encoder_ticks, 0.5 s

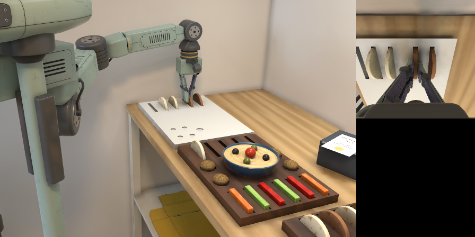R joints -39 99 87 66 83 97 94, 857 62 46, 0 0 -100, 85 -52 0, 8. Torso joints 618. Base. Camera -270 -729 517, 74 55 -38, 60 -80 2
1606,3177,3037,2796,2990,3147,3118,8,618,0,0,2048

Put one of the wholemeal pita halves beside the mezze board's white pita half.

1615,3216,3016,2772,2967,3185,3125,8,618,0,0,2048
